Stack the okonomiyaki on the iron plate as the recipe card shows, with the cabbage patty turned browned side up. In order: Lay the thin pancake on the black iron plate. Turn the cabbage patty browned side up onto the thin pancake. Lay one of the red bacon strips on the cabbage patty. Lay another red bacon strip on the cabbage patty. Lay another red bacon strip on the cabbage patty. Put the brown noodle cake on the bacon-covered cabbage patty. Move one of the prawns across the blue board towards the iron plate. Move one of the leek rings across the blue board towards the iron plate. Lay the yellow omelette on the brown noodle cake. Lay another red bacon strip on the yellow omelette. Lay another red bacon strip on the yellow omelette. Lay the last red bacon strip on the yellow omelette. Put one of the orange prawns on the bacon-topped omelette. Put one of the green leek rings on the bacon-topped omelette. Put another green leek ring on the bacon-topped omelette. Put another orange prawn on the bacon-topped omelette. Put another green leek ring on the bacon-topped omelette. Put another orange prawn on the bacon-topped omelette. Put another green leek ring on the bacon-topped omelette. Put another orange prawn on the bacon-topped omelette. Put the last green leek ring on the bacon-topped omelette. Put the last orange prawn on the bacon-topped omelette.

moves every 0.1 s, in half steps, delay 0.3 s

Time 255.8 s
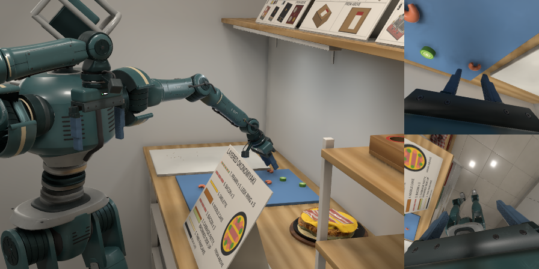C515 R443585537500600501439501421110e382542493 L571673761548584525453500588045e496583711

L500506500
hold
L501500498498500499496
hold
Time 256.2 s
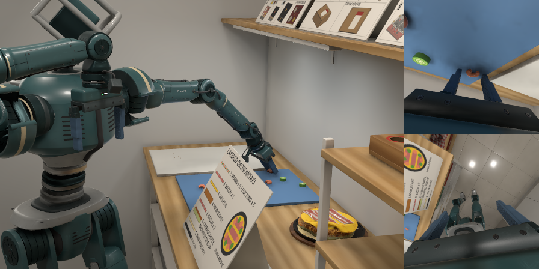C515 R443585537500600501439501421110e382542493 L571676761548583527452500588045e498585708

L500500500500500500496
hold
L500500500500500500496
hold
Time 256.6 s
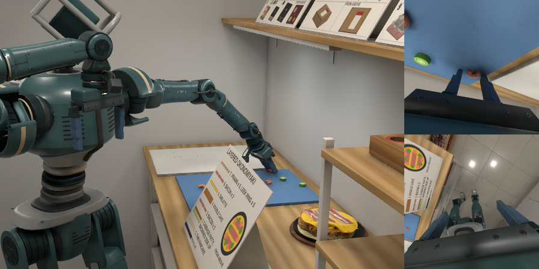C515 R443585537500600501439501421110e382542493 L571676761548583526452500588037e498585708

L500500500500500500496
hold
L500500500500500500496
hold
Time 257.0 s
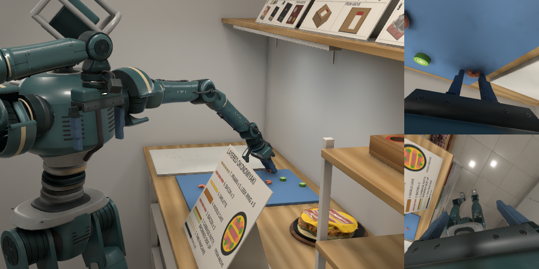C515 R443585537500600501439501421110e382542493 L571676761548583526452500588030e498585708

L500500500500500500496
hold
L499500502500500500496
hold
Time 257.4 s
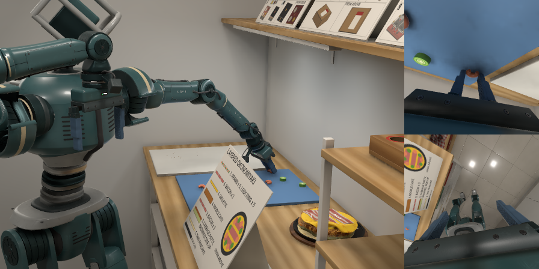C515 R443585537500600501439501421110e382542493 L571676761548583526452500588028e498585708

hold
hold
hold
hold
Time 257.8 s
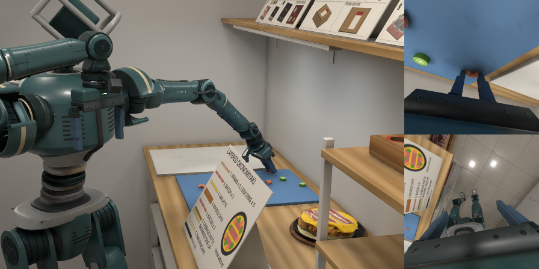C515 R443585537500600501439501421110e382542493 L571676761548583526452500588028e498585708

hold
L500498500
L500486500
L500474500
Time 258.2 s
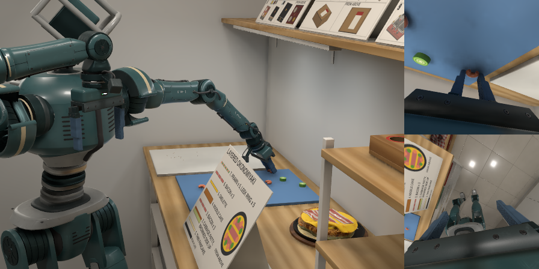C515 R443585537500600501439501421110e382542493 L571676761548583526452500588028e498585708

L498468499
L497466495
L502456484499502502500
Re498500499 L507448475e471468521
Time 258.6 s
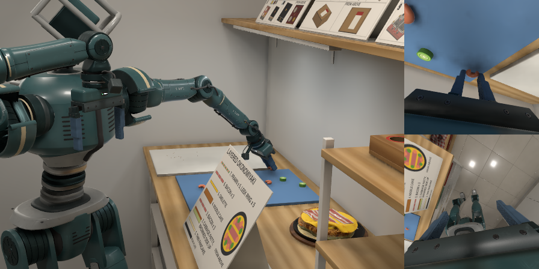C515 R443585537500600501439501421110e382542493 L571672761548584526452501588028e493582713

L516456452502506501500
L527476414500510500500
L534490387500512500500
L534496381499512502500
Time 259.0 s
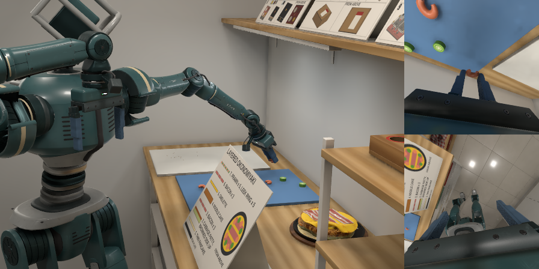C515 R443585537500600501439501421110e382542493 L572662755548584525454500589028e487576717

L534498381498512501500
L534498381498512499500
L534498381500514500500
L534498381500514500500
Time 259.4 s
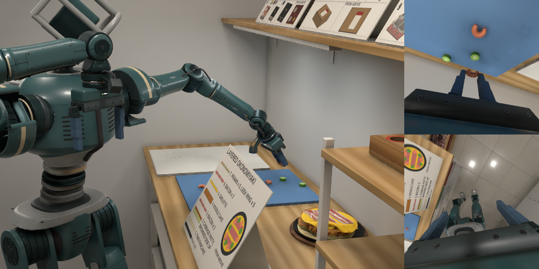C515 R443585537500600501439501421110e382542493 L580660729550585520462500593028e489575716

L534498381500512500500
L531498382500512500500
L532498380500512500500
L533498383498512499500
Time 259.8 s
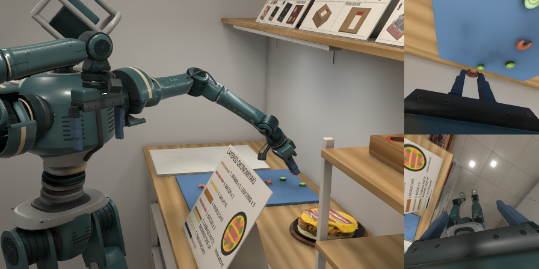C515 R443585537500600501439501421110e382542493 L587660703551584515472500596028e495579712

L533498383498512499500
L531498382500512500500e547524445
L532498380500512500500e544520440
L534496381501512498500e547520430
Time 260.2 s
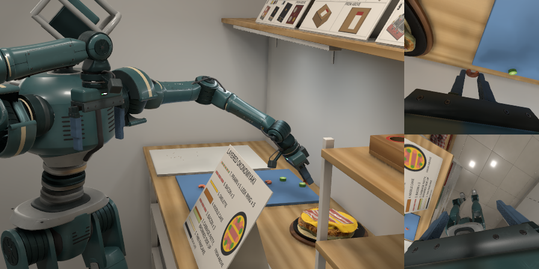C515 R443585537500600501439501421110e382542493 L595659677553584510481501598028e504585703

L531498382501512498500
L531496382501514498500
L531498382501514498500
L533496383499512498500
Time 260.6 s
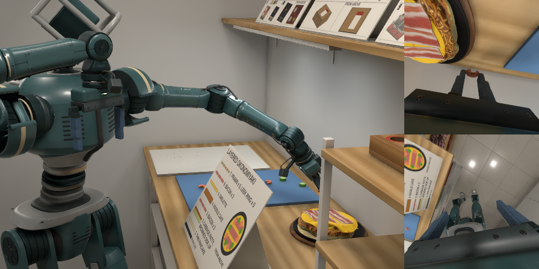C515 R443585537500600501439501421110e382542493 L602658650554584505490500599028e514590688

L528506400499510498500
L518522430500508500500
L509532461
L504532485
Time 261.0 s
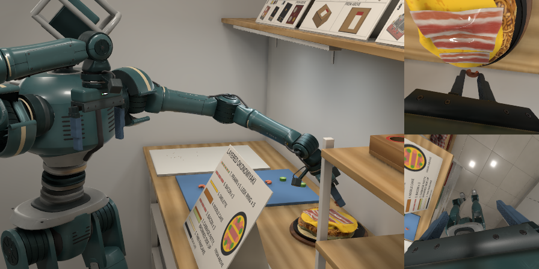C515 R443585537500600501439501421110e382542493 L609658625555584500499500600028e520594668

L501522498501500498511
hold
L499502502
hold
